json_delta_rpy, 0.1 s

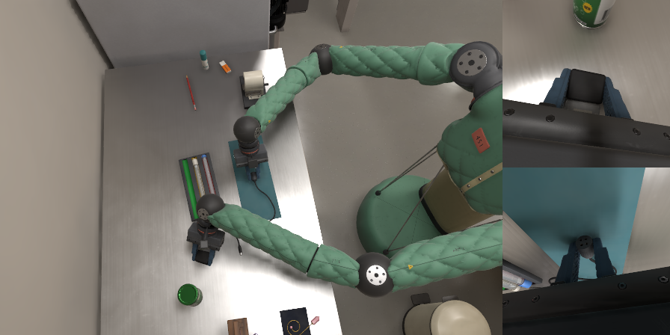R 795 -268 868, 5 42 -91, -99 13 0, 21. L 1053 -47 868, 39 51 -77, 80 -60 0, 45. Camera 943 201 2122, -11 -37 -92, -94 33 -2

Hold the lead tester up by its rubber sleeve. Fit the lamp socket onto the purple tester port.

{"right": {"position": {"x": 0.8, "y": 1.2, "z": 4.9}, "rotation": {"roll": -0.3, "pitch": -0.6, "yaw": 0.5}, "grip": 0.00}, "left": {"position": {"x": -1.4, "y": -1.5, "z": 6.9}, "rotation": {"roll": -0.2, "pitch": 0.5, "yaw": -0.5}, "grip": 0.31}}
